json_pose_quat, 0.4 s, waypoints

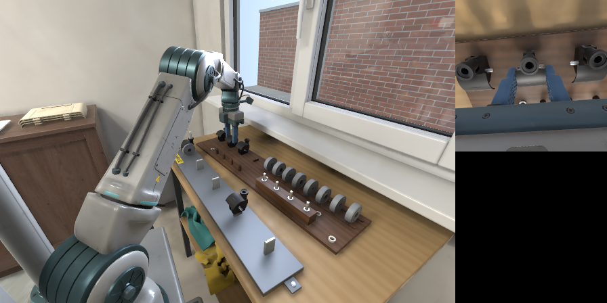R 508 443 51, 0 -1 -100, 14 -99 1, 37. Camera 161 -264 407, 37 80 -47, 90 -43 -3
{"arm": {"position": [0.508, 0.443, 0.051], "rotation": [0.003, 0.998, 0.070, 0.001], "gripper": 0.037}}

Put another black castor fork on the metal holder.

{"arm": {"position": [0.506, 0.442, 0.075], "gripper": 0.024}}
